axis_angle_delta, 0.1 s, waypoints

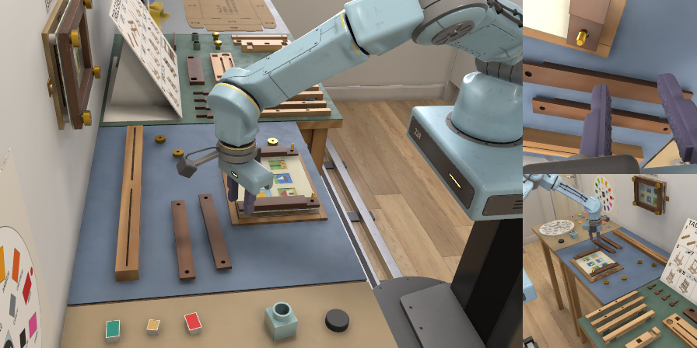R 614 137 74, 0 0 -100, -51 86 0, 35. Base. Camera 718 887 640, -16 -81 -56, -99 16 6

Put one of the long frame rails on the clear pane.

position: 5.0 4.3 -0.1; rotation: 0.00 0.00 1.00 29.0
base: 0.0 -0.1 0.0
